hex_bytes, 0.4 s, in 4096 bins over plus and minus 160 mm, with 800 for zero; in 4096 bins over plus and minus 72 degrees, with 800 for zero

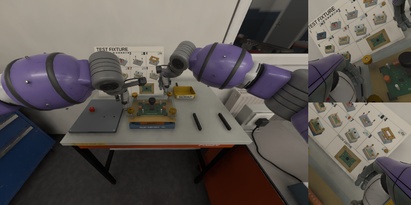R 52 297 450, 0 100 0, -26 0 97, 31, tips 16 26 124, 24 71 125, 6 71 125, -10 40 66. L -122 296 332, 0 100 0, 26 0 -97, 28, tips 14 -28 123, 23 -71 125, 6 -72 125, -10 -40 66. Base. Head 0 40. Camera 410, 0 65 76, 100 0 0

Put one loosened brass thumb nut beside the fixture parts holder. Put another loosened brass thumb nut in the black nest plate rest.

68B7607FD8008008009FE7F77CA8088008008008008008008008008009748967FE8008008009F88178358098008008008008008008008008007FC7FE7FF800800
